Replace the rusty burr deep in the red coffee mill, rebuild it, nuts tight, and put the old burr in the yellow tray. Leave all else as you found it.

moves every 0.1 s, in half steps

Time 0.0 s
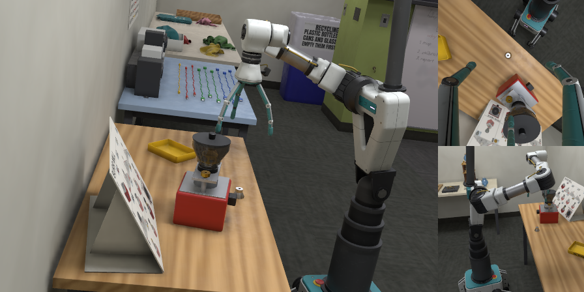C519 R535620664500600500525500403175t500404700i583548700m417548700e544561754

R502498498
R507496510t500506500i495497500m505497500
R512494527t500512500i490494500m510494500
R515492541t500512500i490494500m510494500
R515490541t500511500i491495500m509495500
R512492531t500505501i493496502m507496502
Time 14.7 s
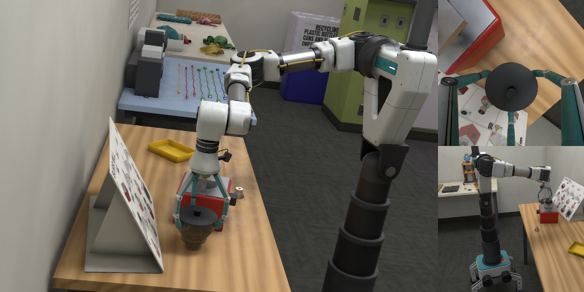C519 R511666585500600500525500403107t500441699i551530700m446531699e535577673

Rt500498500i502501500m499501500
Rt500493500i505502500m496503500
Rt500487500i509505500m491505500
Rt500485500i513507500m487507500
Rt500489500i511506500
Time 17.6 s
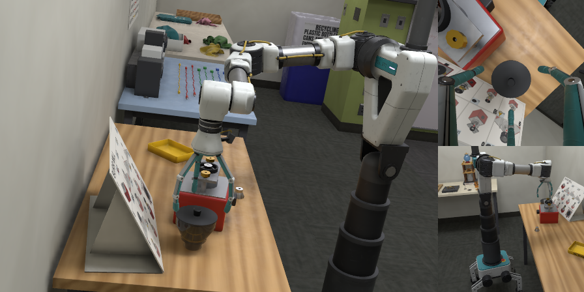C519 R511652585500600500521500402139t500425700i566538700m434538700e533569674

R503430510500580500500t500512500i490494500m510494500
R506418524500608500500t500510500i490494500m510494500
R505422546500630500500t500511500i490495500m510494500e488470551
R507436570500642500500t500512500i490494500m510494500
R509456596500648500500t500511500i490494500m510494500
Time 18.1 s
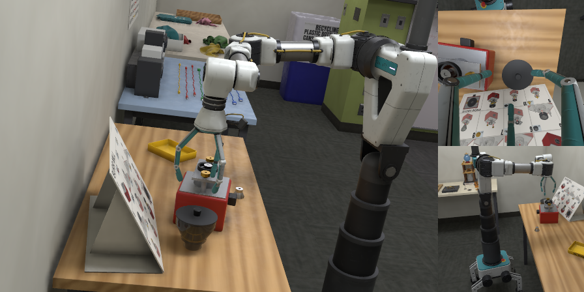C519 R512638593500600500448500415100t500445700i549528700m451528700e531564681

R510474616500652500500t500511500i490494500m510494500
R513488629502652500500t500512500i490494500m510494500e501508626
R514496635502652498500t500512500i490494500m510494500e509512632
R514500635500652498500t500512500i490494500m510494500e515508631
R514502635500652498500t500512500i489494500m511494500
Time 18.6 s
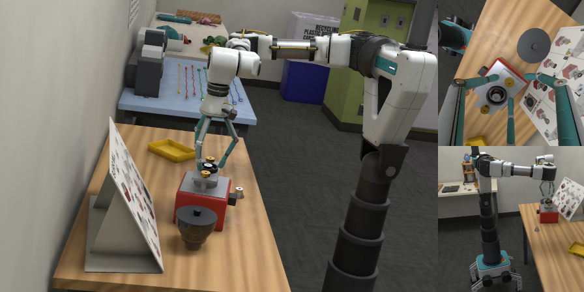C519 R513636618500600500400500500063t500464700i534519700m467519700e531565706

R514506635500652500500t500513500i489494500m511494500
R513504633502648500500t500506500i489494500m510494500
R513504621502634500500t500505500i495497500m505497500
R511504603502616500500t500503499i498499499e537504596
R507504576502586500500t500509498i493496498m508496498
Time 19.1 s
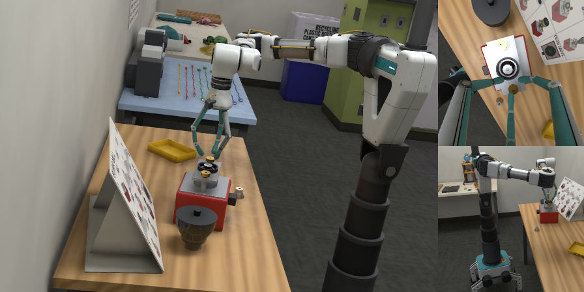C519 R515637642500600500439500579038t500476699i522513699m477513700e538568729

R506506552502558500500t500501500i499499500m502499500
R506504528500532500500
R505502512500516500500t500496501m497502501
hold
hold
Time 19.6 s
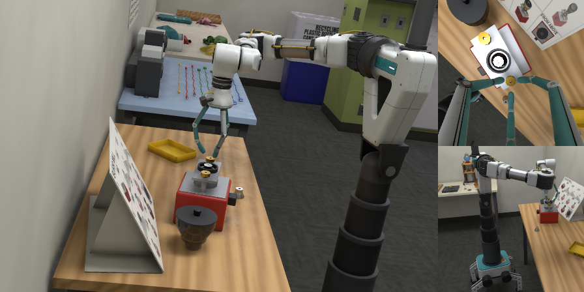C519 R516638647500600500456500590036t500476700i521512699m479512699e540568735

hold
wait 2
R502512496
R502526496
R502534496
R502530496
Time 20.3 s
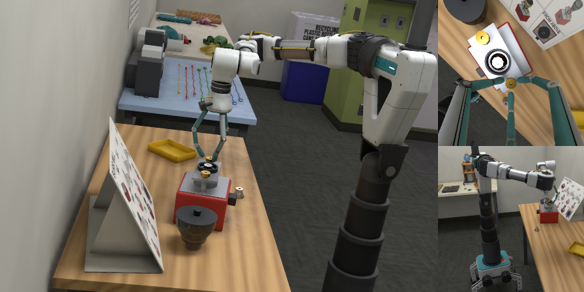C519 R515642647500600500456500590036t500476700i521512699m479512699e540570735

R502520498500500500500
hold
hold
hold
hold
Rt500505500i496498500m504497500
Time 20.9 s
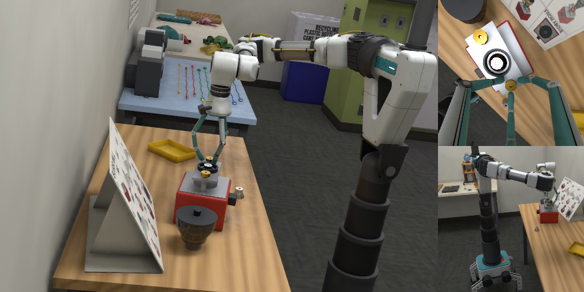C519 R515644647500600500456500590036t500476700i521512699m479512699e541571735

hold
Rt500505500i496498500m504497500
Rt500505498i494497498m506497498
Rt500517494i479488492m521488492
Rt500527489i467481484m533482484
R502496498500490500500t500529488i464479482m536479482
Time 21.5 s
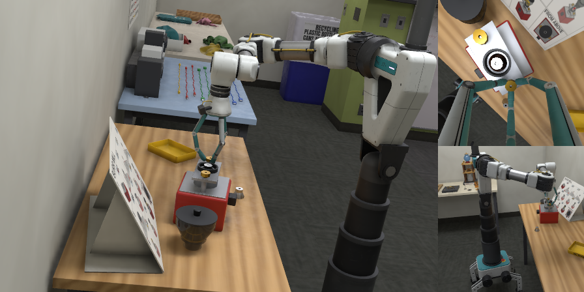C519 R515645647500600500456500590021t500484698i515509698m486509698e541571735

R504496498500474500500t500528489
R504496498500448500500m534479482
R504496498500422500500i467478483
R504496498500394500500t500527490i468478483m534480483e498484502
R504496498500370500500t500519494i477482489m525485489
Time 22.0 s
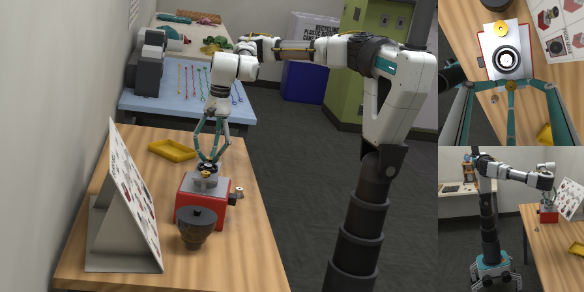C519 R515645647500600500422500562020t500484698i513510698m486509699e540570735

R502496500500354500500t500518494i479483490m523486490
R502496500500346500500
R502496500500342500500i478483489m524485489e500484506
R504496498500340500500t500521493i475483488m526484488
R502496500500340500500t500524491i471481486m530482486
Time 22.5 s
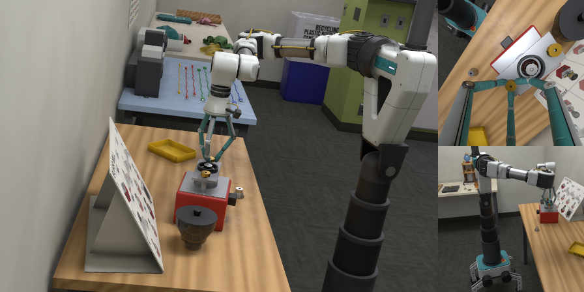C519 R516644647500600500407500464021t500483698i515507698m485508699e540567735

R502496500500340500500t500526490i468481484m532481484
R502496500500340500500i467482484m533480483e498482500
R502496498502340500500
R502496498502340500500m532480484
R502494498500340500500t500525491i468483485
